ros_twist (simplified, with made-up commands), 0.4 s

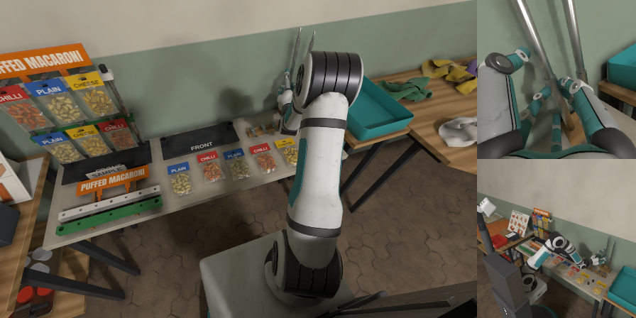R 724 -332 158, 88 -47 0, -15 -27 -95, 94, tips 0 -75 147, 14 -3 150, 10 12 149, -44 61 146, -17 -5 152. Base. Camera 14 160 718, 57 -20 -79, -33 -94 0

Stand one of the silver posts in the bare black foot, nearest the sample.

twist: {linear: {x: -0.005, y: 0.132, z: 0.068}, angular: {x: 0.00, y: -0.01, z: 0.19}}
gripper: {position: 0.079}
thumb: {thumb_x: 0.000, thumb_y: 0.000, thumb_z: 0.000}
index: {index_x: 0.000, index_y: 0.000, index_z: 0.000}
middle: {middle_x: 0.000, middle_y: 0.000, middle_z: 0.000}
ring: {ring_x: 0.000, ring_y: 0.000, ring_z: 0.000}
little: {little_x: 0.000, little_y: 0.000, little_z: 0.000}
cmd_vel: {linear: {x: 0.000, y: 0.000}, angular: {z: 0.000}}
